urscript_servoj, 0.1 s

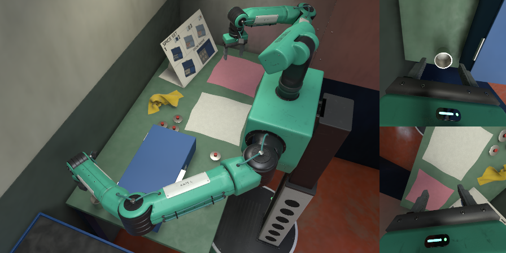R joints 83 92 -66 137 -77 102 -84, 343 -403 1181, -1 0 -100, 76 65 -1, 73. L joints 87 47 -106 71 -86 72 -66, 689 405 962, -1 1 -100, -100 -1 1, 80. Torso joints 745. Base. Camera 84 794 2135, 24 -57 -78, -93 -37 -1
servoj([1.4540, 1.6045, -1.1568, 2.3861, -1.3395, 1.7737, -1.4659]) # right
rq_move(87) # right
servoj([1.5215, 0.8192, -1.8544, 1.2436, -1.5031, 1.2627, -1.1462]) # left
rq_move(70) # left
set_torso([0.745])
set_base([0.000, 0.000, 0.0000])

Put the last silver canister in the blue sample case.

servoj([1.5168, 0.8192, -1.8547, 1.2403, -1.5033, 1.2592, -1.1491]) # left
rq_move(84) # left
set_base([0.000, 0.000, -0.0002])
